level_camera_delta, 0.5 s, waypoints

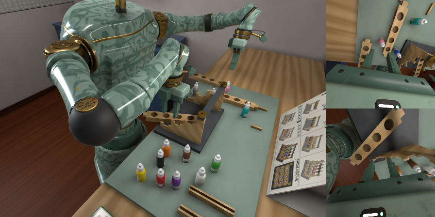R 31 416 501, 0 100 0, 80 0 -60, 36. L 326 372 782, -9 98 -16, -48 -18 -86, 36. Base. Camera 1347, 1 63 78, 100 -2 0

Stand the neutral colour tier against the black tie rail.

R511528545500447500500 L447528575512609482500 B500500500
